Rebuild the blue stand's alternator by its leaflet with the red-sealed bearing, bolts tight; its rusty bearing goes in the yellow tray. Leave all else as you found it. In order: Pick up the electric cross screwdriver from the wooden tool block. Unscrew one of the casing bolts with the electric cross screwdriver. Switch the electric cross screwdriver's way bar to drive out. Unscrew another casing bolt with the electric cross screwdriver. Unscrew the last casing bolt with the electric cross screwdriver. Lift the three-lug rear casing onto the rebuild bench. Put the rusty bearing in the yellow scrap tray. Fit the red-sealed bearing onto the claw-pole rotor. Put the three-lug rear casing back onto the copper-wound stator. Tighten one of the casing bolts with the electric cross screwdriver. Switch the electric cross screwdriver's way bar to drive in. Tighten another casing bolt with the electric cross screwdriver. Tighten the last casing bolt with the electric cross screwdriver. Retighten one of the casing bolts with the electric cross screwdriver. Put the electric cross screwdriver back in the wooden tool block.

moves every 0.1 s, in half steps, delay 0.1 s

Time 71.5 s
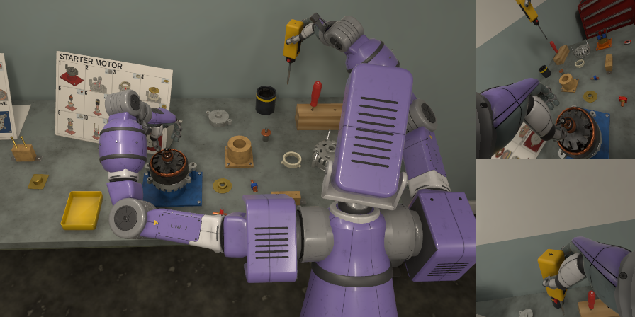C547 R546680545436571530530487594034t524528627i521579627m503575628r487571623e619695471 L453732487500600500431500428048t515484625i523422626m506422625r490460566e443719409

L498542498
L498552498
L496546499
L498540498
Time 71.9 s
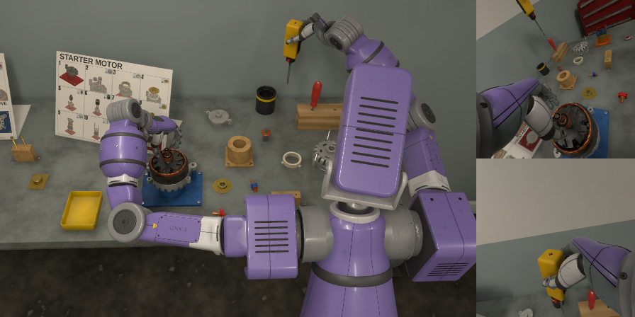C547 R546680545436571530530487594034t524528627i521579627m503575628r487571623e619695471 L452740487500600500431500428048t515484625i523422626m506422625r490460566e443720406

L500530500
L500516500
L500506500
hold
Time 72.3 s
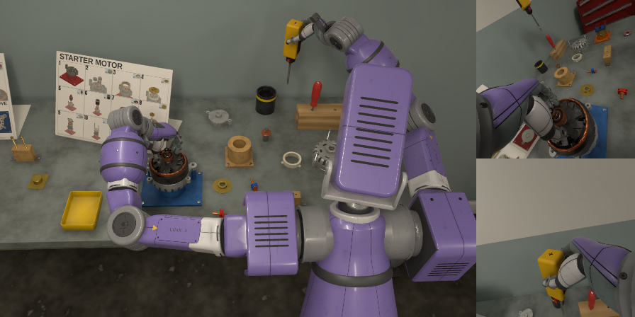C547 R546680545436571530530487594034t524528627i521579627m503575628r487571623e619695471 L452746487500600500431500428048t515484625i523422626m506422625r490460566e442721404

hold
Lt500495500i500505500m500505500
hold
Lt500495500i500505500m500505500
Lt500495500i500505500m500505500
Lt500496500i500505500m500505500
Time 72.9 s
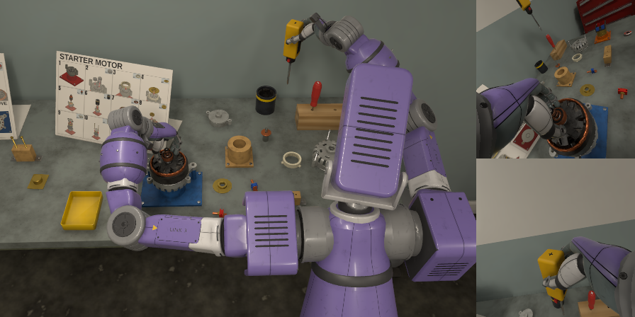C547 R546680545436571530530487594034t524528627i521579627m503575628r487571623e619695471 L452746487500600500431500428038t515480625i523427626m506427625r490460566e442721404

Lt500495500i500505500m500505500
Lt500501500i500506500m500505500
Li500506500m500505500
Li500501500m500505500
